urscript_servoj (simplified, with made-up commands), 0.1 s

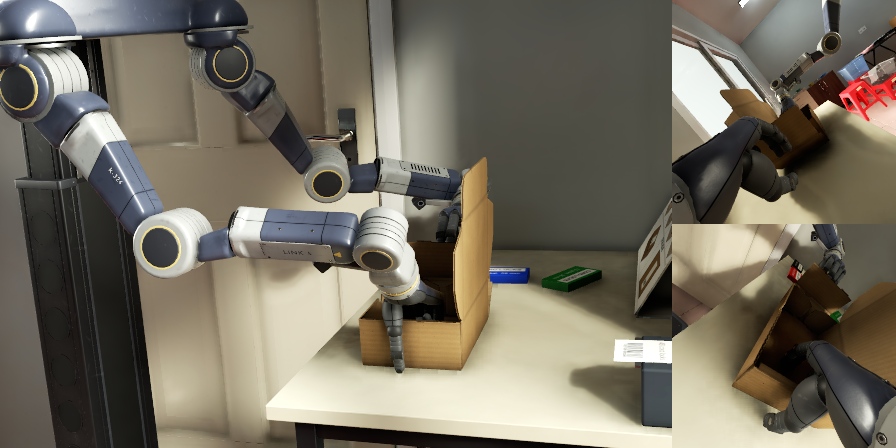R joints -11 43 -7 43 44 -83 -88, 527 23 16, 1 4 -100, -15 99 4, 73, tips 15 3 124, 24 91 125, 6 91 125, -10 40 67, -21 39 60. L joints 55 43 -27 34 87 -110 -112, 455 341 69, 16 -61 -78, -19 75 -63, 31, tips 15 -24 124, 24 -70 125, 6 -70 125, -10 -40 66, -22 -39 60. Torso joints 589. Base. Camera 1125 -1115 498, -52 83 -21, 85 51 -7
right: servoj([-0.1869, 0.7540, -0.1175, 0.7584, 0.7627, -1.4401, -1.5309])
right: rq_move(61)
right: set_thumb([0.015, 0.003, 0.124])
right: set_index([0.024, 0.091, 0.125])
right: set_middle([0.006, 0.091, 0.125])
right: set_ring([-0.010, 0.040, 0.067])
right: set_little([-0.021, 0.039, 0.060])
left: servoj([0.9559, 0.7519, -0.4629, 0.5981, 1.5243, -1.9118, -1.9540])
left: rq_move(173)
left: set_thumb([0.015, -0.024, 0.124])
left: set_index([0.024, -0.070, 0.125])
left: set_middle([0.006, -0.070, 0.125])
left: set_ring([-0.010, -0.040, 0.066])
left: set_little([-0.022, -0.039, 0.060])
set_torso([0.589])
set_base([0.000, 0.000, 0.0000])

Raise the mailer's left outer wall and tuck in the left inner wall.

right: servoj([-0.1921, 0.7570, -0.1251, 0.7183, 0.7409, -1.4162, -1.5240])
right: rq_move(44)
right: set_middle([0.005, 0.103, 0.128])
right: set_little([-0.020, 0.038, 0.060])
left: servoj([0.9456, 0.7512, -0.4595, 0.5895, 1.5289, -1.9070, -1.9539])
left: rq_move(171)
left: set_thumb([0.015, -0.023, 0.124])
left: set_index([0.024, -0.070, 0.126])
left: set_ring([-0.010, -0.041, 0.066])
left: set_little([-0.021, -0.039, 0.059])
set_torso([0.588])
set_base([0.000, 0.000, 0.0003])
